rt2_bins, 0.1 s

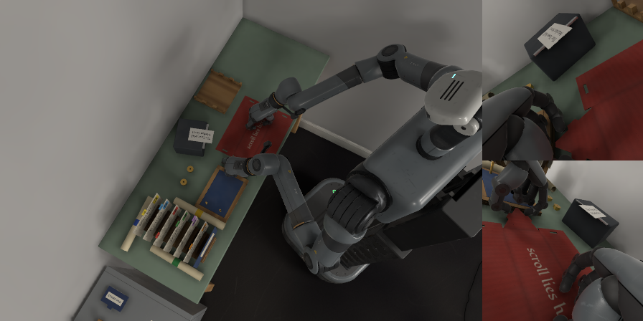R 520 98 802, -6 14 -99, 46 88 10, 16, tips 17 24 107, 26 69 108, 6 44 75, -13 40 67. L 440 284 806, 0 0 -100, -80 -60 0, 16, tips 17 -24 107, 26 -68 108, 6 -44 75, -13 -40 66. Base. Camera 100 537 2267, 23 -19 -95, -66 -76 -1

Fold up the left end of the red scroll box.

0 128 128 128 128 128 128 206 128 128 128 128 128 128 128 128 128 128 128 128 128 128 128 128 128 128 218 128 126 128 128 129 128 128 128 128 128 128 128 128 128 128
